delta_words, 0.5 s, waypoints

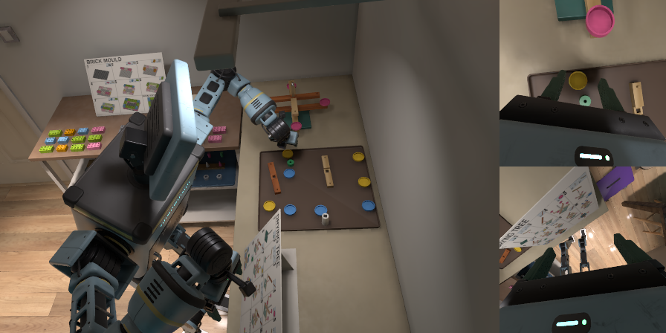R -164 871 367, 0 100 0, -40 0 -92, 110. L 17 1181 1151, 16 86 48, 94 2 -35, 61. Base. Camera 1274, -9 75 66, 99 12 0

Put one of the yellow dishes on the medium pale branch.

R right 0 L left 7 down 11 near 5 ccw 2 B500500500
